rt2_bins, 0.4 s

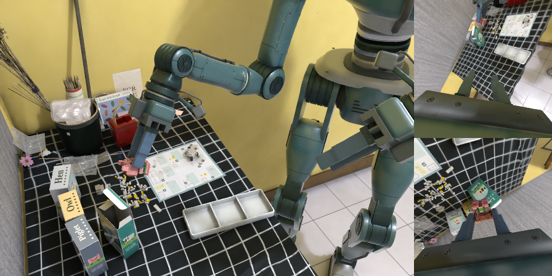R 501 -430 179, 65 -14 -75, 62 67 40, 39. L 511 -75 303, 21 -68 -70, -72 37 -58, 38. Camera 936 -106 665, -72 -28 -64, -37 93 0

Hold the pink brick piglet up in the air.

0 145 187 165 106 34 159 187 147 109 107 75 161 151 168
